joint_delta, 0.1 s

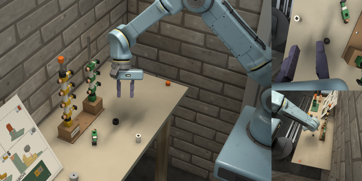R joints 2 44 11 93 5 65 36, 574 133 159, -21 42 -88, 88 47 1, 33. Torso joints 505. Camera -48 1194 1150, 37 -69 -62, -88 -47 1

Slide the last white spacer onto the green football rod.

R495524524555511451455500
